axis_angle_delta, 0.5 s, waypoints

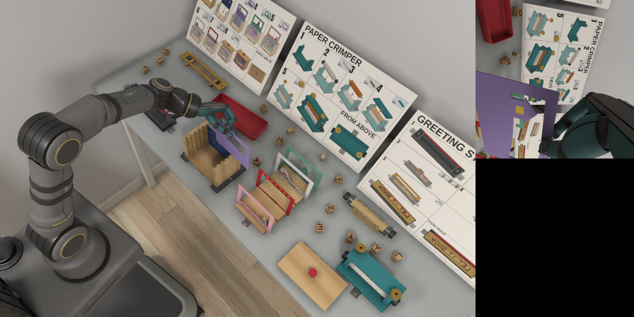R 527 -131 232, -12 -81 -57, 99 -17 3, 0, tips 13 33 105, 14 45 106, 5 37 59. Base. Camera 55 -513 1079, 42 32 -85, 61 -79 1

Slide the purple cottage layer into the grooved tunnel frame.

position: 1.9 7.5 -1.1; rotation: -0.37 -0.93 -0.02 4.4; thumb: 0.0 0.2 0.0; index: 0.1 -0.2 -0.1; middle: 0.0 0.0 0.0
base: 0.0 0.0 0.0
